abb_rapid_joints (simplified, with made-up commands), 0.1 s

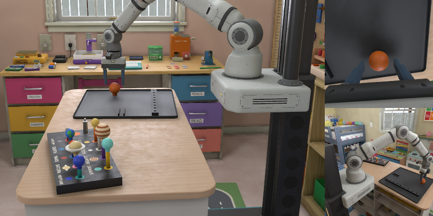R joints 36 57 79 0 44 -118, 578 -375 68, -1 0 -100, 99 -14 -1, 70. Torso joints 568. Base. Camera 527 1598 553, -9 -95 -30, -100 9 1
MoveAbsJ [35.8,56.6,79.2,-0.5,44.3,-117.5], v10, fine, tool0;
g_MoveTo 70.3;
Set_torso [568.3];
Set_base [0.0,0.0,0.0];

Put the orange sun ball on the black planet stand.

MoveAbsJ [35.8,58.9,78.9,-0.5,42.3,-117.9], v200, fine, tool0;
Set_base [-0.1,0.0,0.0];
